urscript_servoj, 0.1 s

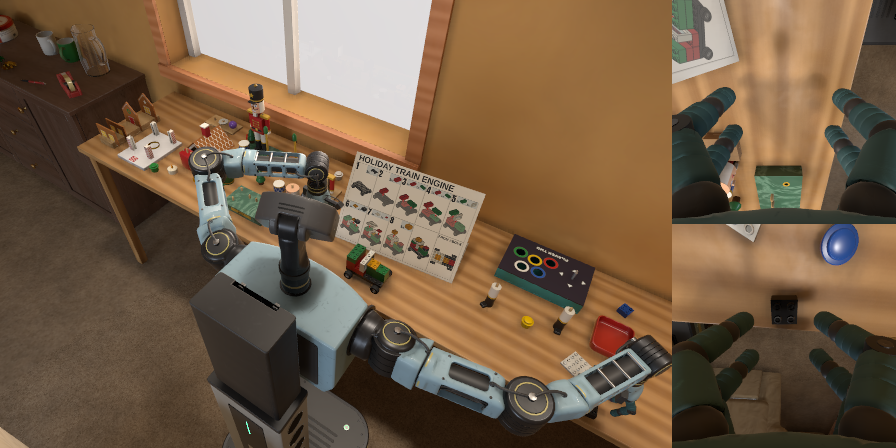R joints 79 89 -75 57 -92 93 -128, 348 -696 82, 0 0 -100, 10 -100 0, 48, tips 19 -32 131, 19 32 131, -19 31 131, -19 -31 131. L joints 110 55 -102 116 -78 89 -121, 420 198 122, 0 1 -100, -100 1 0, 78, tips 18 47 131, 19 -47 131, -19 -47 131, -19 46 131. Torso joints 558. Base. Camera -400 -377 1163, 59 36 -73, 55 -84 3
servoj([1.3830, 1.5506, -1.3106, 0.9897, -1.6133, 1.6250, -2.2309]) # right
rq_move(146) # right
set_thumb([0.019, -0.032, 0.131]) # right
set_index([0.019, 0.032, 0.131]) # right
set_middle([-0.019, 0.031, 0.131]) # right
set_ring([-0.019, -0.031, 0.131]) # right
servoj([1.9199, 0.9671, -1.7823, 2.0303, -1.3687, 1.5565, -2.1129]) # left
rq_move(77) # left
set_thumb([0.018, 0.047, 0.131]) # left
set_index([0.019, -0.047, 0.131]) # left
set_middle([-0.019, -0.047, 0.131]) # left
set_ring([-0.019, 0.046, 0.131]) # left
set_torso([0.558])
set_base([0.000, 0.000, 0.0000])

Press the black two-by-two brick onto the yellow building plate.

servoj([1.3189, 1.6019, -1.3629, 1.0397, -1.5415, 1.5323, -2.2302]) # right
rq_move(147) # right
set_ring([-0.019, -0.032, 0.132]) # right
servoj([1.9202, 0.9669, -1.7821, 2.0311, -1.3686, 1.5567, -2.1120]) # left
rq_move(78) # left
set_base([0.000, 0.000, -0.0001])
